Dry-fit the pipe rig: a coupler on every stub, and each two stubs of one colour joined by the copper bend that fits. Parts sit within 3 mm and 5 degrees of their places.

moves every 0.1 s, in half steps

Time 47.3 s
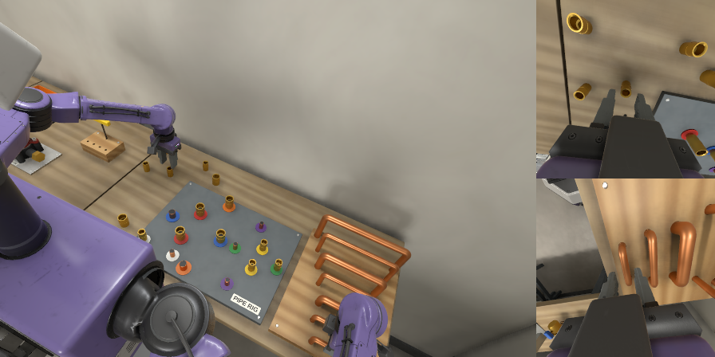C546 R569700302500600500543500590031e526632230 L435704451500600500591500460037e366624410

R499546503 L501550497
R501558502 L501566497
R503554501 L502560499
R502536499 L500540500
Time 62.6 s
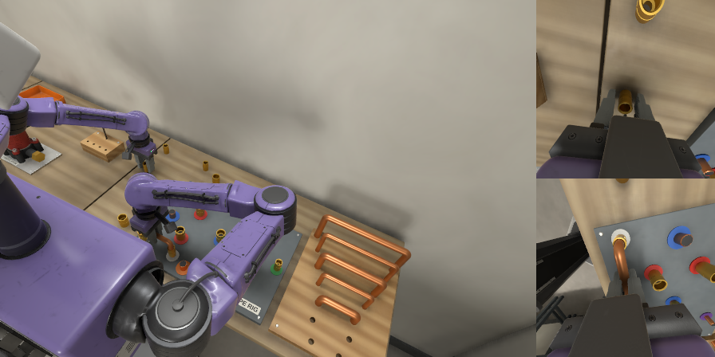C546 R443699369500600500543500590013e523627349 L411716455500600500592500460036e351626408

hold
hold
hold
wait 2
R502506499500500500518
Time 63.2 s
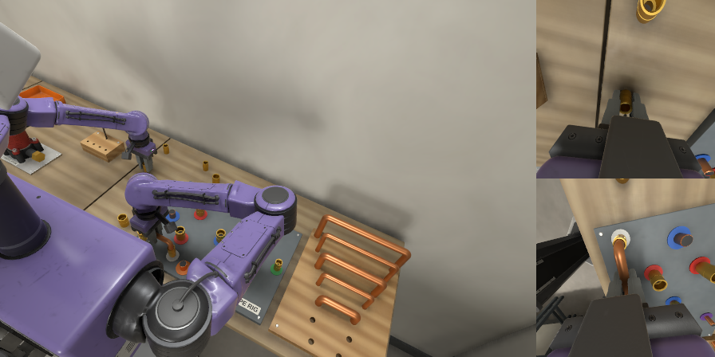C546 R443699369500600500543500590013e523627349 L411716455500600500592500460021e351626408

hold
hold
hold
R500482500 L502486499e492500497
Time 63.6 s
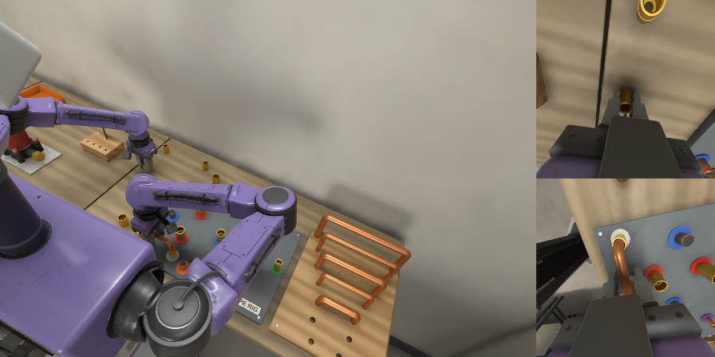C546 R444700369500600500543500590031e523627349 L411716455500600500592500460021e351626408

R500454500 L504462498
R506424499500500500507 L509436491
R522402496e521434483 L521418479
R549410490e545442463 L540422463
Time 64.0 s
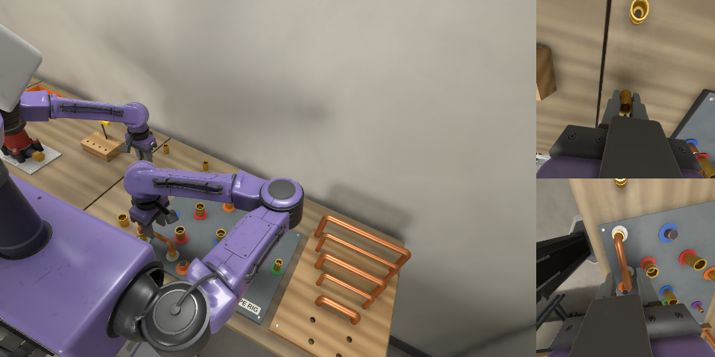C546 R447684369500600500543500590038e527617346 L414703452500600500592500460021e349621407

R582436486e569468441 L561438447
R607470483e584490420 L576460435e527478510
R622498482e591506406 L582478430e537486507
R626514480499500498500e585518395 L583490428e545490510
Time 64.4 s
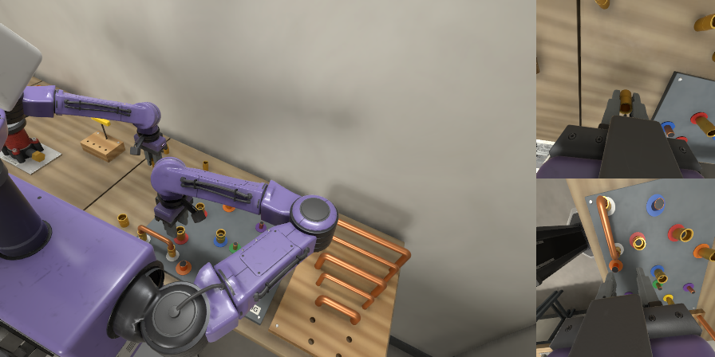C546 R465681366499600500543500590038e539616335 L427698441500600500592500460021e353618408

R624518481e574522390 L581492428e549490510
R620518478e564522383 L578494427e551490509
R622518478e554520379 L581492428e559490508
R623520475e543518376 L581492428e562490506
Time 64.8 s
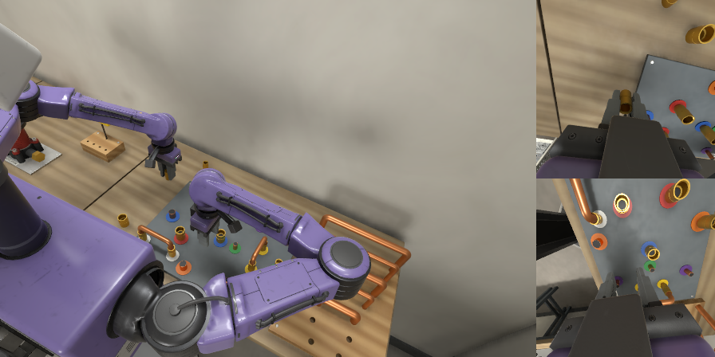C546 R490684362500600500543500590038e554620308 L444696426500600500592500460021e366616410

R621520471e532518376 L583492428e568490503
R620520468 L581492428e569494501
R618518464 L580494427e572494497
R618518460 L579492427e574494494
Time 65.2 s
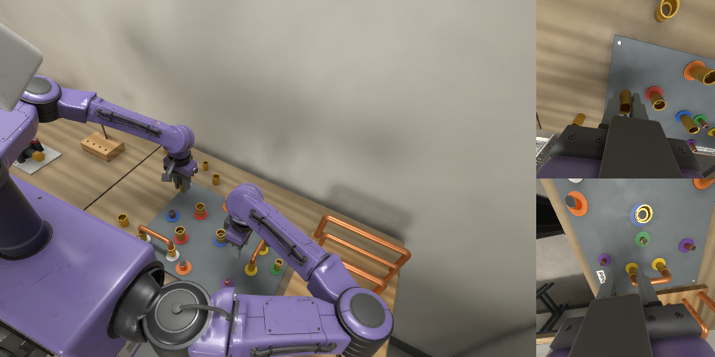C546 R509687357500600500543500590038e556622291 L457695415500600500592500460021e375615410

R616516456 L581492428e579494489
R615518452 L581492428e577496486
R614518451 L581492428e577496481
R614518451 L581492428e577498477
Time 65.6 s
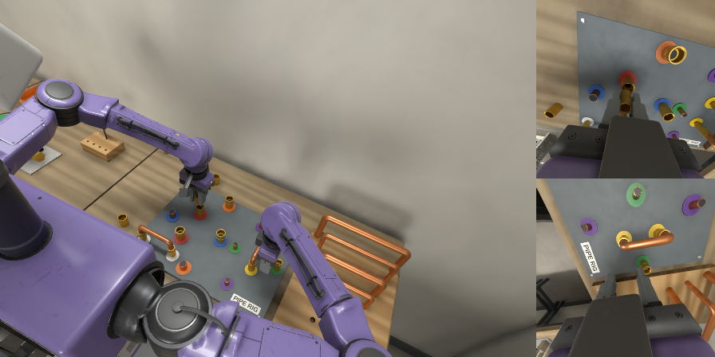C546 R530690348500600500543500590038e554623270 L472694401500600500592500460021e390614408

R612516451 L581492428e579498471
R613516453 L581492428e581502466
R613516453 L581492428e583506461
R612516451 L581492428e581506455
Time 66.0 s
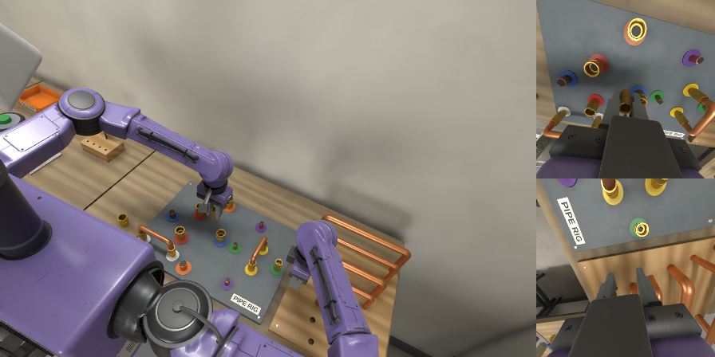C546 R551693339500600500543500590038e550623258 L487693388499600500592501460021e405614401

R612516451 L580492427e576506451
R612516451 L577504428e575516447
R613516453 L571522435e571528444
R602516458 L557540451
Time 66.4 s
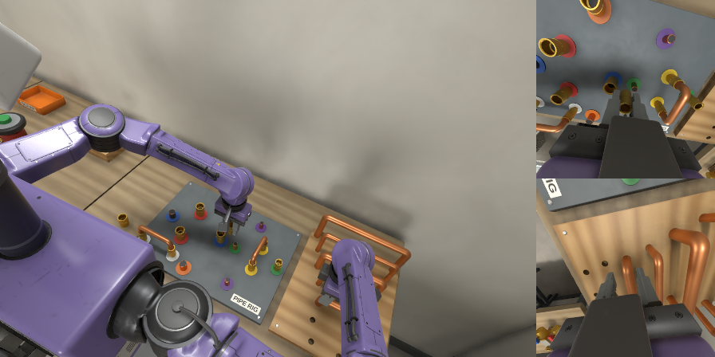C546 R574697329500600500543500590038e547623252 L502696374499600500592501460021e422619389

R585512464 L533550471
R558508477 L515542489
R528502489 L502526499
hold
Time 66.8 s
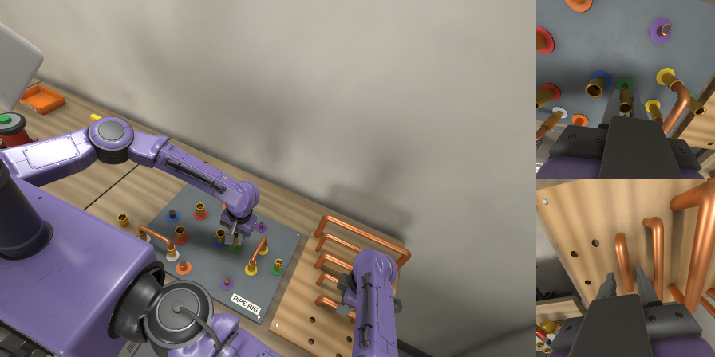C546 R581698326500600500543500590038e547623252 L504701373500600500592500460021e425622387

hold
hold
hold
R500516500 L499506498
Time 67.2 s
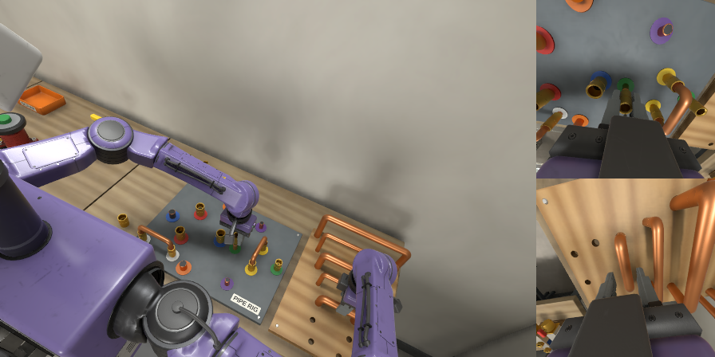C546 R581698326500600500543500590038e547623252 L504701373500600500592500460021e425622387

R500530500500502500500 L499514498
R500542500 L499524498
R500542500 L500528500
R500540500 L500532500e503526496
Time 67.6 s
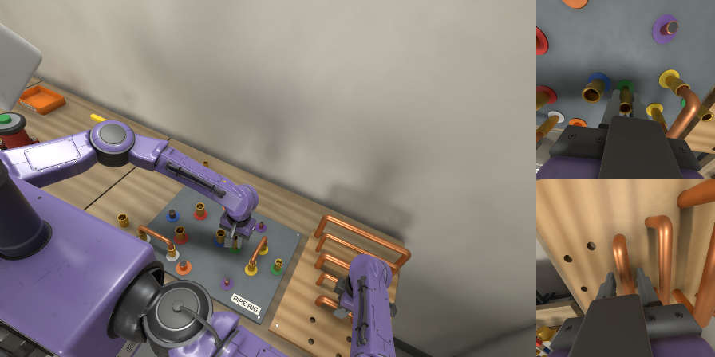C546 R581705326500600500544500590038e548623254 L504706373500600500592500460021e425624386

R500534500 L500530500
R498522501 L500520500
hold
L499502498
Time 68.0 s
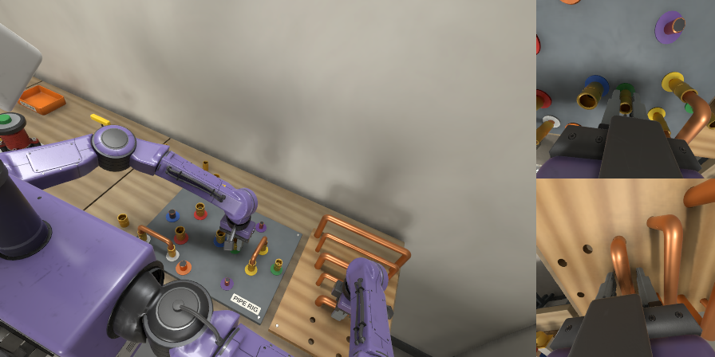C546 R581709326500600500544500590038e548624255 L504709373500600500592500460021e425627386

R500500500500500500462
hold
R500500500
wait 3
L500502500500500500515
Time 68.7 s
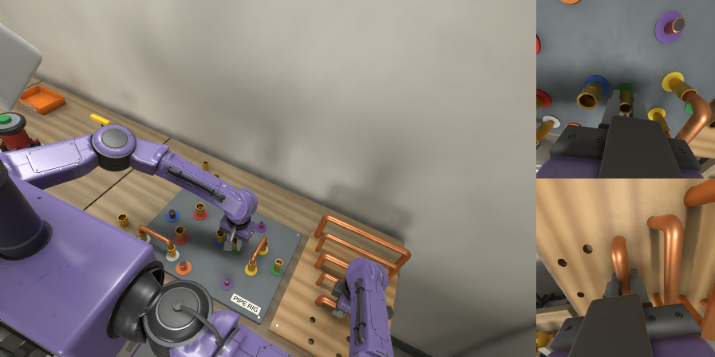C546 R581709326500600500544500590020e548624255 L504709373500600500592500460021e425627386

hold
hold
hold
R500486500 L500484500
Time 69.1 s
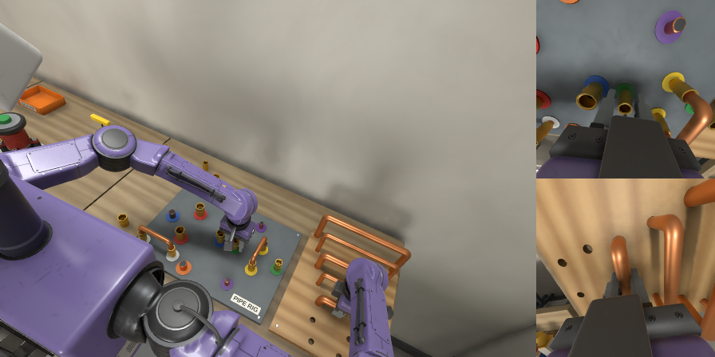C546 R581709326500600500544500590020e548624255 L504709373500600500592500460036e425626386

R500458500 L500458500
R498430501 L495428504
R496412502 L489406510e483446519
R486410507500506500500 L476406529504500498500e466446531
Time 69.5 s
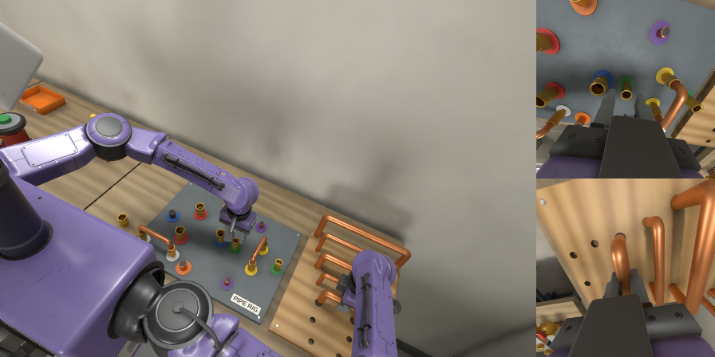C546 R581697326500600500544500590020e547623252 L503696374500600500592500460036e424620388

R468410517500512500500 L459424555505500497500
R446424530498520501500 L445456579507500497500
R422442546498528501500 L435484593509500496500e429474551
R403464557498536501500 L431506597510500498500e426490548
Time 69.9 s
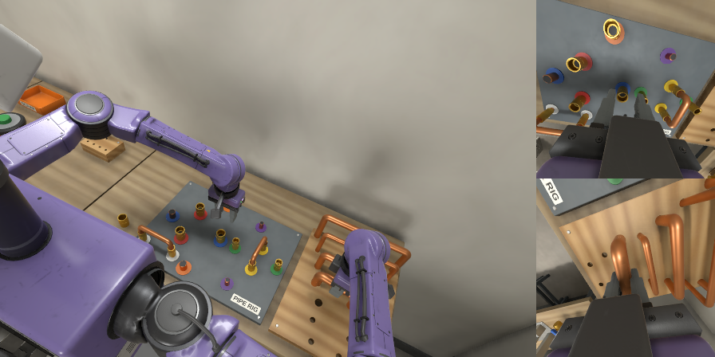C546 R570684332500600500556500583020e546623252 L493689388503600506592499460036e413612396

R390480561500542500500 L429516598510500498500e424498545
R388488562500544500500 L431516597510500498500e426502540
R386490563501544502500 L432516594512500497500e426504535
R386490563501544502500 L432516594511500495500e426504531
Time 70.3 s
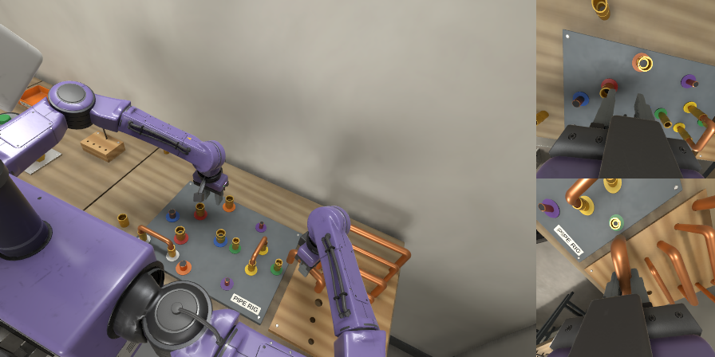C546 R550682344500600500576500564020e550622259 L480691406506599512592500460036e399612404

R386492563501544502500 L430516595511500495500e424506527
R386492563500544500500 L430514595509500496500e424506523
R386490563501544502500 L430514595510500498500e429510518
R386490563501544502500 L431516597510500498500e433510514
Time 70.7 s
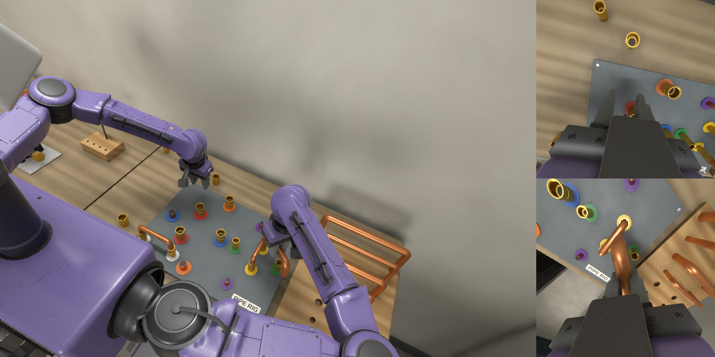C546 R529680356500600500591500541020e555622274 L468694423508598518592500460036e385613409

R388490562501544502500 L433516596512500497500e432512510
R388490562500544500500 L432514594511500495500e433512507
R388490562500544500500 L430514595511500495500e434516505
R386490563500544500500 L430514595511500495500e439516502
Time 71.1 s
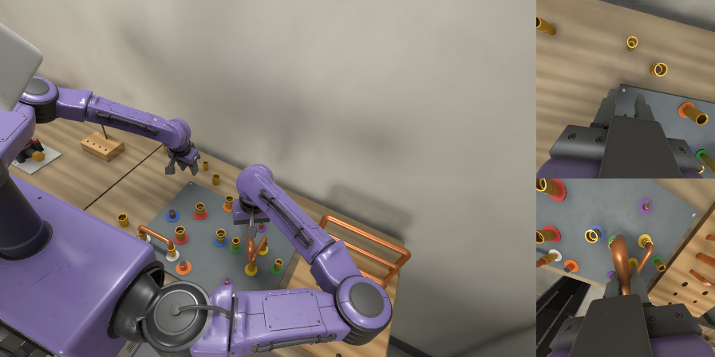C546 R506678368501600499599500511020e555619301 L454697443512596526591499460036e370617410

R386490563503544501500 L430516595512500497500e447520501
R386490563503544501500 L433514596512500497500
R388490562503544501500e452478618 L432514594509500496500
R389492564501544502500e440482617 L432514594511500495500
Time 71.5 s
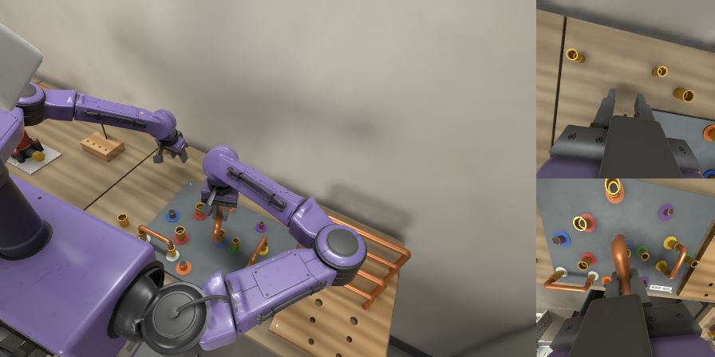C546 R488677378501600500599499487020e549616318 L443700459514594531591500459036e364619410

R389494564501544502500e432484609 L430514595511500495500
R394510561501542502500e429488598 L430514595512500497500
R404540554503538501500e427506588 L432514594511498495500
R427562541503530501500e440522566 L439512586509498496500
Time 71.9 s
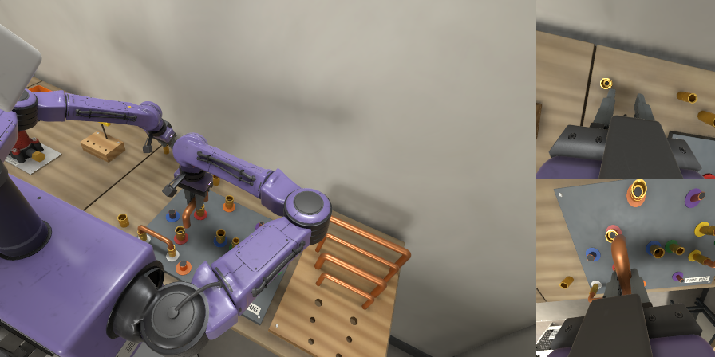C546 R469681389501600499593499462020e537614337 L430703476517591537592500460036e358623409

R457572525503518501500e463536539 L449508570509500496500
R484560512e485532516 L467506547
R499534503e499524503 L484502523504500500500
Re502512499
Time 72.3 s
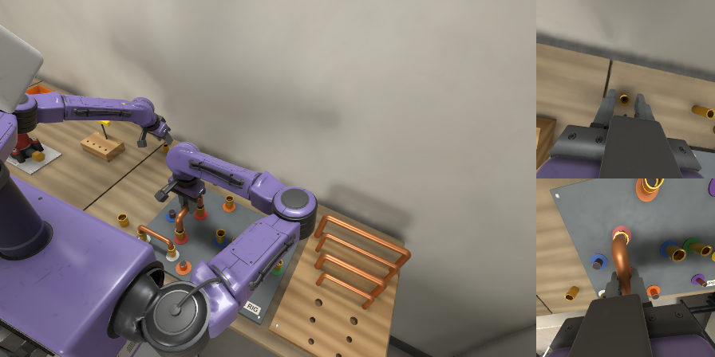C546 R465690391500600500590500457020e532620343 L424704485518590540591500460036e356626409

R502500499
hold
hold
R500508500500502500500 L499516498
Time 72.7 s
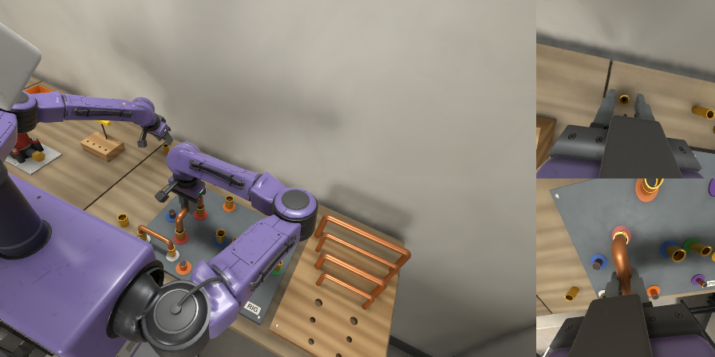C546 R465690391500600500590500457020e532620343 L424704485518590540592500460036e357625409

R500516500 L501532497
R501524497 L500546496
R500524500 L501548497
R500526500 L500544500
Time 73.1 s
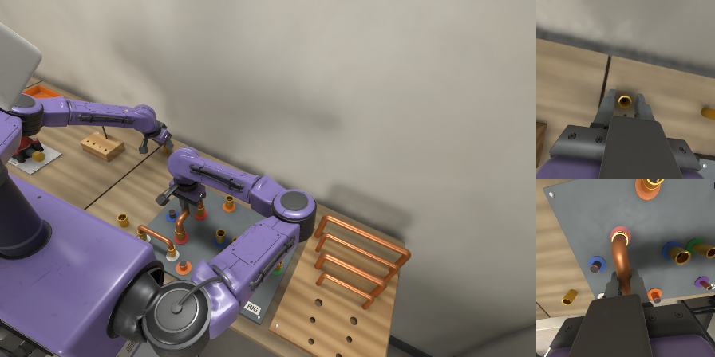C546 R465694391500600500590500457020e532622343 L424712484517590540592500460036e359628409

R500524500 L500538500
R500518500 L500522500
L499510498
hold
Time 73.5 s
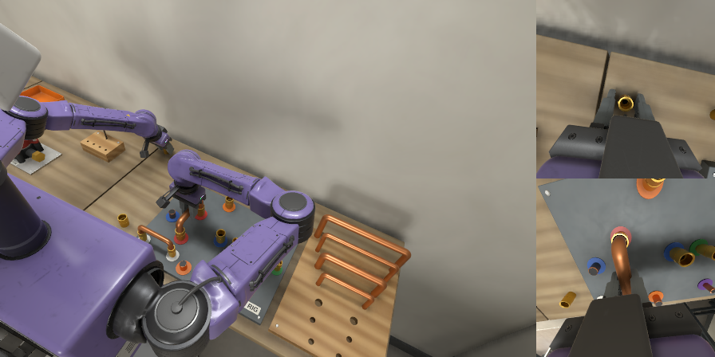C546 R465697391500600500590500457020e531623343 L424716484517590540592500460036e360630409

L500502500500500500464
hold
hold
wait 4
R500506500498500501518
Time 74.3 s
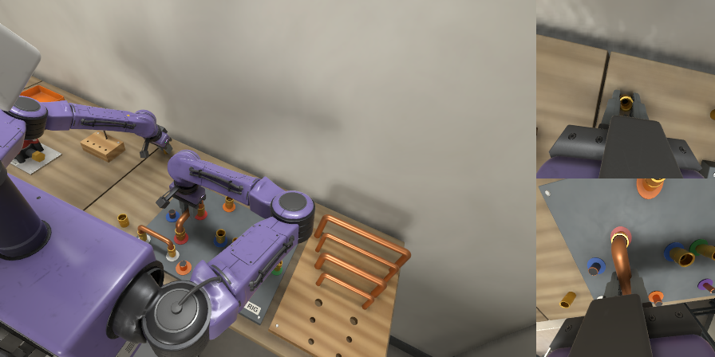C546 R465697391500600501590500457020e531623343 L424716484517590540592500460021e360630409

hold
hold
hold
R502482499 L502484499e493496499
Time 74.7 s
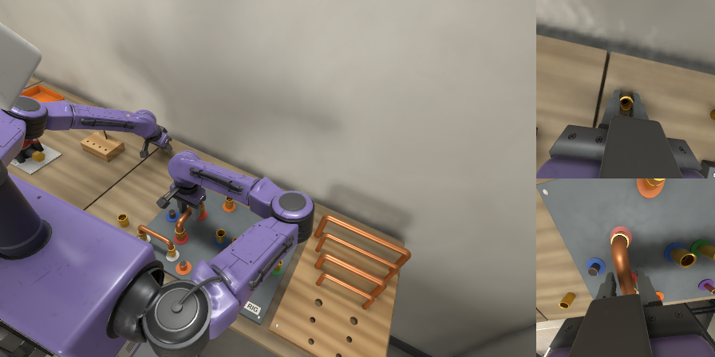C546 R465697391500600500590500457038e531624343 L424716484518590540592500460021e360630409

R502452499 L505454496500502500500e485482501
R516430492500494500493 L525430482500506500500e482468500
R542426480500484500500 L552428455500512500500e489468501
R574446465500472500500e556482440 L578444432500516500500
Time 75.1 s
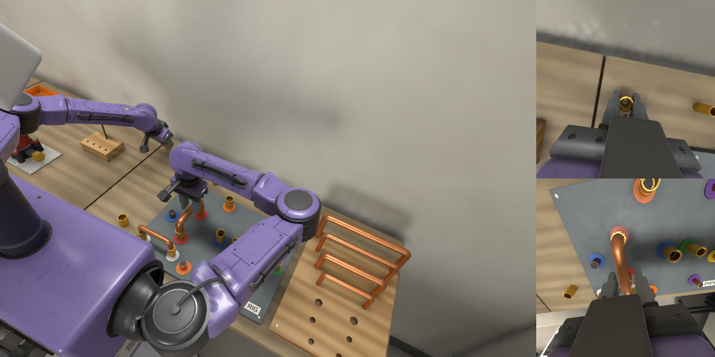C546 R468687390500600500592500460031e534618340 L428706481519590540590500457021e358626409

R601474457500464500500e570502418 L595464420500520500500
R616498452500458500500e572518404 L603480414500522500500
R620508450499456498500e568522395 L601488415500522500500
R619510448499456498500e557518391 L600488413499522498500
